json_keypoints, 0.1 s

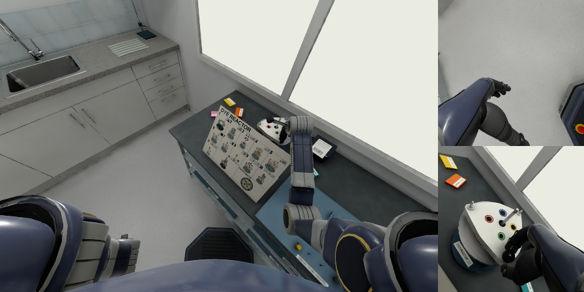R 569 -293 983, 0 0 -100, 91 -41 0, 28, tips 15 25 124, 24 68 126, 6 68 125, -10 40 64, -22 40 55. L 29 468 594, -38 -44 -81, -38 -72 57, 96, tips 15 12 123, 21 -106 124, 4 -106 125, -13 -107 122, -28 -104 102. Base. Camera 104 4 1571, 57 2 -82, 4 -100 0
{"right": {"points": [569.3, -292.4, 1102.6, 547.0, -282.8, 982.7, 590.4, -302.5, 982.5], "thumb": [14.6, 25.2, 124.0], "index": [24.3, 67.6, 125.7], "middle": [6.4, 68.1, 125.0], "ring": [-9.6, 40.4, 63.8], "little": [-21.9, 39.7, 55.4]}, "left": {"points": [74.7, 520.5, 691.4, 6.7, 425.5, 627.4, 50.9, 509.5, 560.8], "thumb": [15.1, 12.0, 123.1], "index": [21.1, -105.7, 124.2], "middle": [4.0, -106.2, 125.3], "ring": [-12.5, -106.9, 121.5], "little": [-28.1, -104.4, 102.2]}, "base": [0.0, 0.0, 0.000]}

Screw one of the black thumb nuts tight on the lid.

{"right": {"points": [570.1, -293.5, 1102.1, 546.2, -294.9, 982.2, 593.5, -292.3, 982.1], "thumb": [14.7, 25.2, 124.0], "index": [24.4, 67.6, 125.7], "middle": [6.3, 67.9, 125.0], "ring": [-9.6, 40.4, 65.7], "little": [-20.5, 37.9, 57.7]}, "left": {"points": [75.0, 520.6, 691.3, 6.9, 425.6, 627.3, 51.1, 509.6, 560.6]}}
